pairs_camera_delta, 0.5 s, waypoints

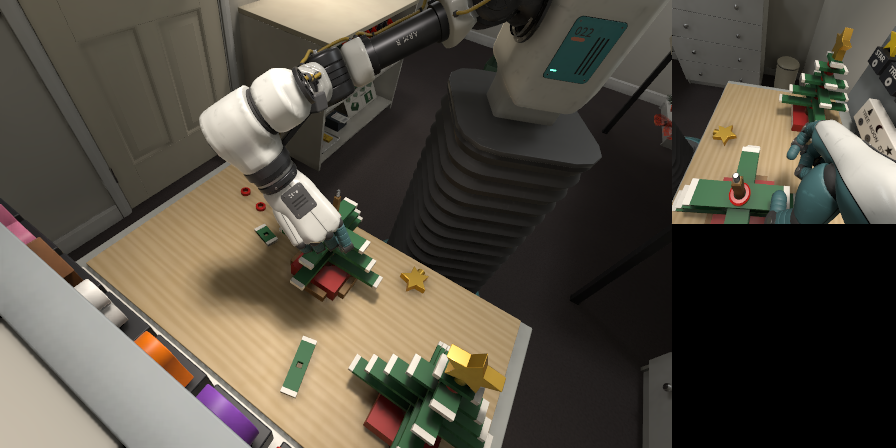R -13 12 547, 16 35 92, 62 69 -37, 24, tips 16 20 106, 17 74 108, 7 43 75, -10 40 66, -22 39 60. Base. Camera 637, 11 -63 -77

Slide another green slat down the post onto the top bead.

position x=+16 y=+38 z=-15 rotation rx=+3.5 ry=+18.3 rz=+28.8 grip=+1 thumb thumb_x=+0 thumb_y=+0 thumb_z=+0 index index_x=+0 index_y=+0 index_z=+0 middle middle_x=+0 middle_y=+0 middle_z=-1 ring ring_x=+0 ring_y=+0 ring_z=+0 little little_x=+0 little_y=+0 little_z=+0 | base forward=+0 left=+0 turn_left=+0.0
